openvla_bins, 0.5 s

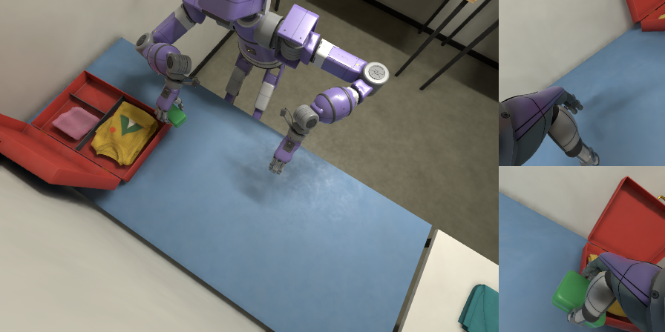R -313 -213 1071, -2 37 93, -66 69 -29, 60, tips 16 8 125, 21 84 125, 4 84 126, -12 84 122. L 117 -29 1048, -7 32 95, 50 -81 31, 84, tips 15 3 124, 21 -97 126, 4 -96 125, -13 -97 122. Base. Camera 1899, 8 -32 -94

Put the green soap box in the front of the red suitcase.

128 128 128 128 128 128 121 128 128 128 128 128 128 128 128 128 128 128 128 128 128 128 128 128 128 223 128 128 128 128 128 128 128 128 128 128 128 128 143 134 129
